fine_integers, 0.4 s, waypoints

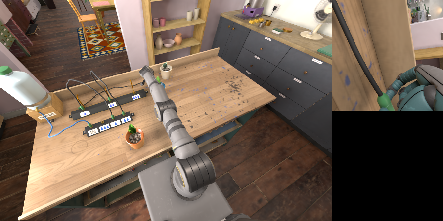R 761 -121 27, 12 -52 -85, 99 3 12, 3, tips 14 27 90, 17 48 91, 5 37 55. Base. Head -25 52. Camera 8 127 631, 56 -26 -79, -42 -91 0
76137,-12077,2676,18633,18649,-4106,299,1381,2668,8999,1671,4801,9150,542,3654,5467,0,0,0,-4378,9093

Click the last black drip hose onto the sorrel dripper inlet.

76123,-12085,4156,18739,18555,-4120,0,1591,3683,8483,1678,4013,8740,542,3754,5267,-8,13,0,-4372,9088
